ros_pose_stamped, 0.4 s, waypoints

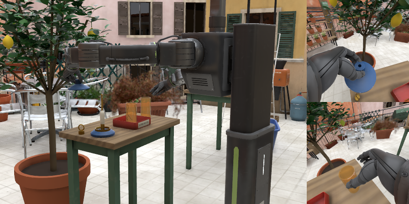R 627 -270 149, 49 59 -64, 77 -64 0, 73, tips 13 -3 105, 18 82 106, 3 83 105, -11 83 102, -23 80 90. L 681 208 256, 11 -63 -77, -98 -18 0, 23, tips 13 -21 104, 20 -56 105, 5 -57 105, -8 -36 47, -18 -35 43. Base. Camera -669 1188 448, 65 -74 -18, -75 -66 0
right_pose: {position: {x: 0.6268, y: -0.2699, z: 0.1488}, orientation: {x: -0.821, y: -0.384, z: -0.384, w: 0.178}}
right_gripper: {position: 0.0733}
right_thumb: {thumb_x: 0.0126, thumb_y: -0.0034, thumb_z: 0.1047}
right_index: {index_x: 0.0179, index_y: 0.0821, index_z: 0.1055}
right_middle: {middle_x: 0.0031, middle_y: 0.0828, middle_z: 0.1054}
right_ring: {ring_x: -0.0107, ring_y: 0.0828, ring_z: 0.1025}
right_little: {little_x: -0.0229, little_y: 0.0802, little_z: 0.0897}
left_pose: {position: {x: 0.6813, y: 0.2080, z: 0.2564}, orientation: {x: 0.721, y: -0.603, z: 0.262, w: 0.219}}
left_gripper: {position: 0.0229}
left_thumb: {thumb_x: 0.0127, thumb_y: -0.0213, thumb_z: 0.1043}
left_index: {index_x: 0.0200, index_y: -0.0563, index_z: 0.1051}
left_middle: {middle_x: 0.0048, middle_y: -0.0572, middle_z: 0.1049}
left_ring: {ring_x: -0.0081, ring_y: -0.0358, ring_z: 0.0473}
left_little: {little_x: -0.0184, little_y: -0.0351, little_z: 0.0430}
base: {forward: 0.0000, left: 0.0000, turn_left: 0.000}

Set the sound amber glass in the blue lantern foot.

right_pose: {position: {x: 0.6534, y: -0.2377, z: 0.0497}, orientation: {x: -0.821, y: -0.384, z: -0.384, w: 0.178}}
right_thumb: {thumb_x: 0.0125, thumb_y: -0.0036, thumb_z: 0.1045}
right_index: {index_x: 0.0180, index_y: 0.0822, index_z: 0.1053}
right_middle: {middle_x: 0.0031, middle_y: 0.0829, middle_z: 0.1054}
right_ring: {ring_x: -0.0108, ring_y: 0.0824, ring_z: 0.1025}
right_little: {little_x: -0.0229, little_y: 0.0831, little_z: 0.0889}
left_pose: {position: {x: 0.6815, y: 0.2083, z: 0.2566}, orientation: {x: 0.721, y: -0.603, z: 0.262, w: 0.220}}
left_gripper: {position: 0.0079}
left_thumb: {thumb_x: 0.0127, thumb_y: -0.0353, thumb_z: 0.1003}
left_index: {index_x: 0.0191, index_y: -0.0495, index_z: 0.1040}
left_middle: {middle_x: 0.0046, middle_y: -0.0495, middle_z: 0.1021}
left_ring: {ring_x: -0.0082, ring_y: -0.0360, ring_z: 0.0472}
left_little: {little_x: -0.0180, little_y: -0.0347, little_z: 0.0429}
base: {forward: -0.0001, left: -0.0001, turn_left: 0.000}
